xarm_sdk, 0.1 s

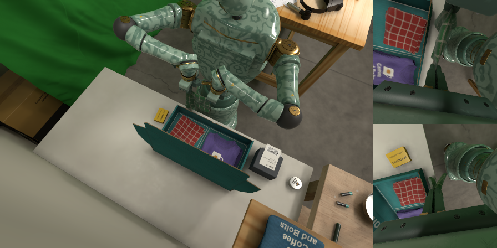R 342 -78 956, -1 5 -100, -100 0 1, 2. L 341 49 957, 0 -5 -100, -100 -2 0, 3. Base. Camera 856 164 1864, -35 -17 -92, -48 88 2
right.set_servo_cartesian([342.2, -78.3, 955.5, 179.6, 2.7, -89.9])
right.set_gripper_position(19)
left.set_servo_cartesian([341.0, 49.1, 957.0, 179.9, -3.1, -89.0])
left.set_gripper_position(21)
base.move(0.0, 0.0, 0.0)

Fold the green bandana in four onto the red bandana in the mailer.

right.set_servo_cartesian([344.9, -77.9, 936.1, 179.6, 2.7, -90.0])
right.set_gripper_position(15)
left.set_servo_cartesian([344.7, 49.1, 937.5, 179.9, -3.1, -89.1])
left.set_gripper_position(13)
